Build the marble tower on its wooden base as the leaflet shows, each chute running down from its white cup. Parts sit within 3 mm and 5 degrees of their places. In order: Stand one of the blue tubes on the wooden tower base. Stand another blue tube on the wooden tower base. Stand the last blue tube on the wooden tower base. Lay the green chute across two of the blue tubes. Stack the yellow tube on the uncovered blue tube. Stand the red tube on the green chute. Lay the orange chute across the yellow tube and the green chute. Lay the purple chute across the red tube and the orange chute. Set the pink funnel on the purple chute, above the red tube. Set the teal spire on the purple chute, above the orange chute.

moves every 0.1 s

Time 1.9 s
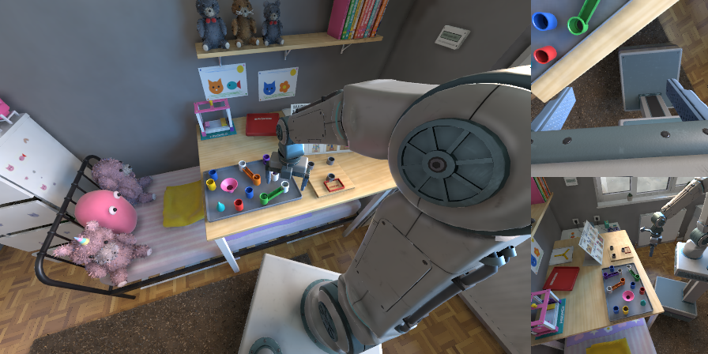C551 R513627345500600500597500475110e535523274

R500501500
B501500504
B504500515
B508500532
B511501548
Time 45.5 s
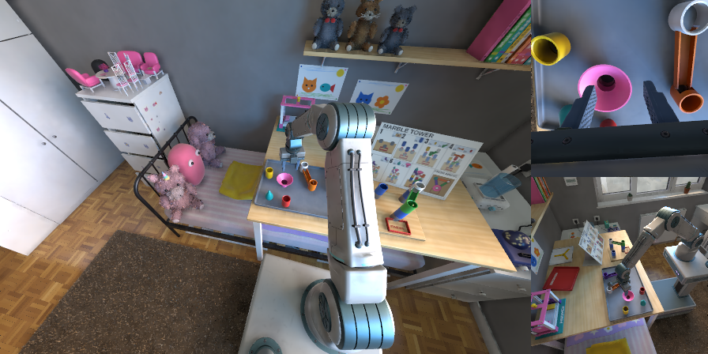C551 R523669402500600500599500512056e537560333

R448510517500491500500
R451511516500491500500
R462513513500493500500
R475513509
R488509504500499501500
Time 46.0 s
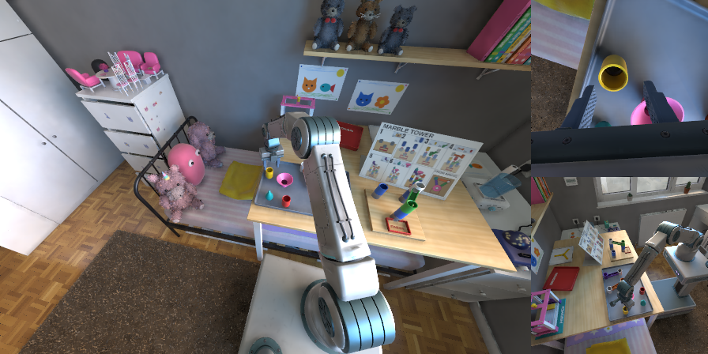C551 R502675409501600500597500525056e526572338

R496504501
hold
R500501500
R500503501
R500511501
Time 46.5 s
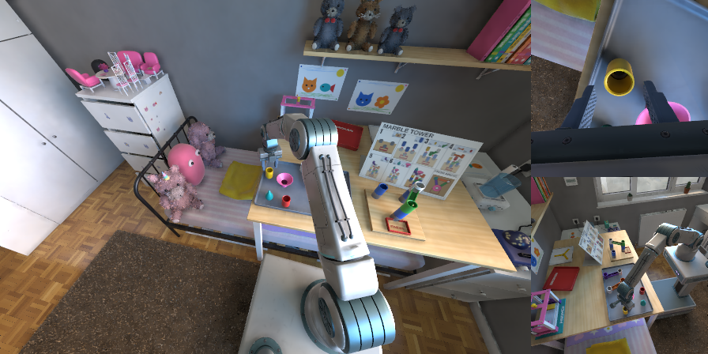C551 R500676410500600500597500525056e525573339

R500519501501500499500
R499524501
R499523500
R500519500
R501515500
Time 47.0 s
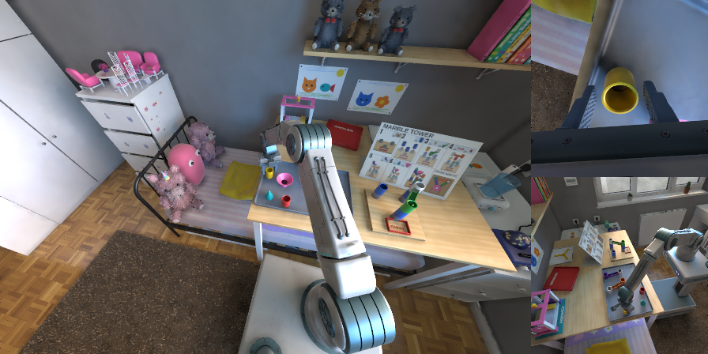C551 R500686410501600500597499525056e524579341

R500509500
hold
hold
R501501500500500500473
hold
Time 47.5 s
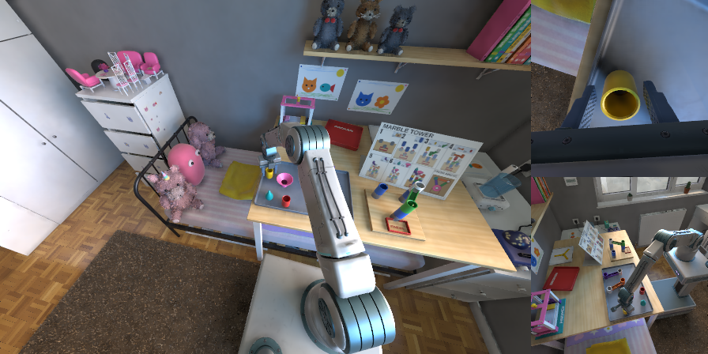C551 R500688410500600501597499525051e524580342

hold
hold
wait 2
R500486500
R502471500
R510459498
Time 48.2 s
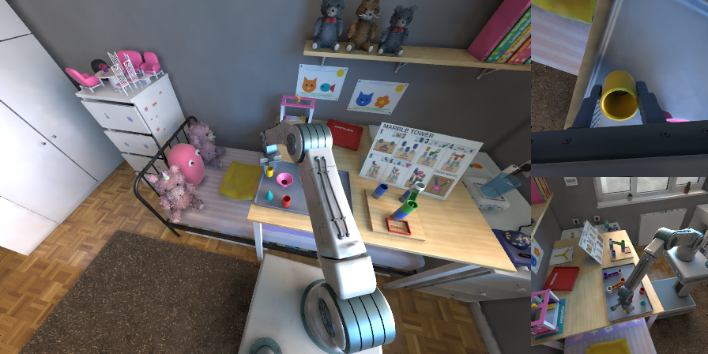C551 R500682410501600501597499525039e524576340

R522458494
R536463492499499501500
R546472490
R552483489
R553489488500499500500
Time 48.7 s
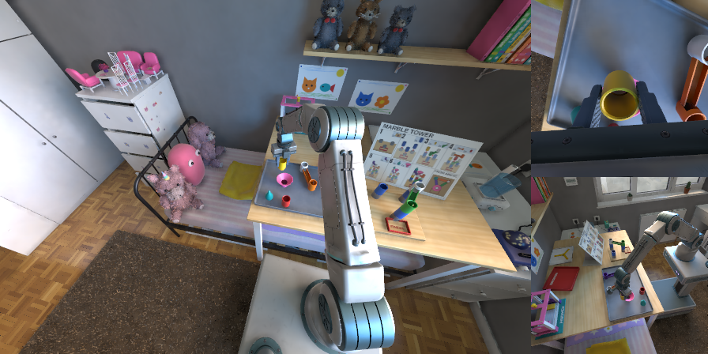C551 R519665406500600500597500526039e536561333

R555493487
R556494487
R556496487
R555497488500499499500
R555497488
